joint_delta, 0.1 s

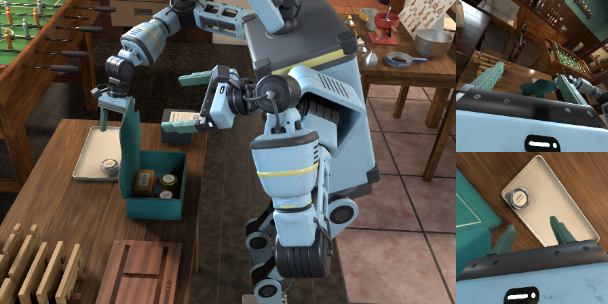R joints 115 35 -117 86 103 -48 -14, 576 -167 109, 15 29 -94, 86 -51 -2, 71. L joints 44 65 43 140 93 -87 -135, 354 354 517, 87 -38 -31, -26 -90 34, 110. Torso joints 456. Base. Camera 338 1187 1002, -9 -81 -59, -100 7 4

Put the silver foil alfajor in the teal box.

R468425511431511500467500 L503503501499503501501500 T499 B500500500
